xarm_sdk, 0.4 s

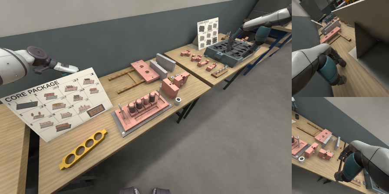R 700 -466 382, 0 0 -100, 87 49 0, 54, tips 21 21 153, 30 95 155, 5 95 154. L 756 504 111, 0 0 -100, -41 91 0, 58, tips 21 -19 153, 30 -97 155, 5 -98 155. Base. Head 0 51. Camera 209 -1 616, 63 0 -78, 0 -100 0
right.set_servo_cartesian([700.0, -465.8, 381.8, 180.0, 0.2, 119.6])
right.set_gripper_position(383)
right.move_thumb(21.5, 21.0, 153.2)
right.move_index(30.4, 95.2, 154.7)
right.move_middle(5.5, 94.8, 154.5)
left.set_servo_cartesian([756.5, 504.3, 111.3, 179.8, -0.2, -156.0])
left.set_gripper_position(416)
left.move_thumb(21.1, -18.6, 153.2)
left.move_index(29.7, -96.8, 154.9)
left.move_middle(5.4, -97.8, 154.7)
base.move(0.0, 0.0, 0.0)
head.move(0.0, 51.1)

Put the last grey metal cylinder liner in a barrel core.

right.set_servo_cartesian([699.9, -464.5, 382.3, 180.0, 0.3, 119.7])
right.set_gripper_position(384)
right.move_thumb(21.4, 20.7, 153.3)
left.set_servo_cartesian([756.4, 505.4, 111.5, 179.8, -0.1, -155.9])
left.set_gripper_position(418)
left.move_thumb(21.1, -18.4, 153.2)
left.move_index(29.5, -96.7, 154.9)
base.move(-3.2, 0.8, -4.9)
